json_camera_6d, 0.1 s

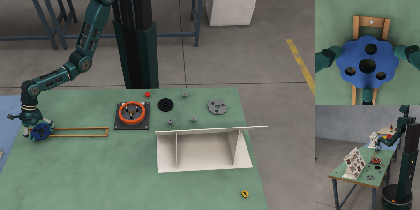R -583 125 1261, 3 64 77, 44 -70 56, 92, tips 0 -54 153, 47 27 153, -47 27 152. Base. Camera 1859, -4 -64 -77
{"arm": {"position": [-0.583, 0.125, 1.261], "rotation": [-0.899, -0.317, 0.302, 0.436, -0.704, 0.561], "gripper": 0.092, "thumb": [0.000, -0.054, 0.153], "index": [0.047, 0.027, 0.153], "middle": [-0.047, 0.027, 0.152]}, "base": [0.000, 0.000, 0.000]}

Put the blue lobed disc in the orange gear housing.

{"arm": {"position": [-0.582, 0.125, 1.261], "rotation": [-0.899, -0.317, 0.302, 0.436, -0.704, 0.560], "gripper": 0.064, "thumb": [0.000, -0.040, 0.151], "index": [0.027, 0.015, 0.149], "middle": [-0.027, 0.015, 0.149]}, "base": [0.000, 0.000, 0.000]}
